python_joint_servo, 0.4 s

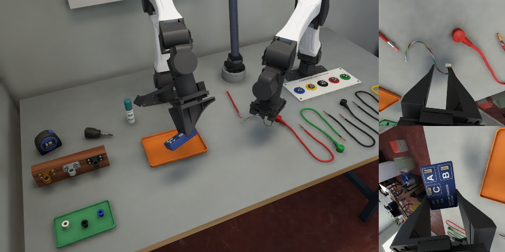R joints 0 -11 115 40 82 -101, 432 -319 166, 58 14 -80, -78 -19 -60, 54. L joints 49 34 75 64 90 1, 328 -2 49, 8 -8 -99, 74 67 1, 30. Camera 1023 -448 751, -71 17 -68, 26 97 -2
right.servo_j([0.004, -0.200, 2.015, 0.699, 1.436, -1.757])
right.gripper.move(0.054)
left.servo_j([0.847, 0.601, 1.316, 1.114, 1.578, 0.010])
left.gripper.move(0.030)

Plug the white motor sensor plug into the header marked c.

right.gripper.move(0.044)
left.servo_j([0.847, 0.592, 1.321, 1.114, 1.578, 0.010])
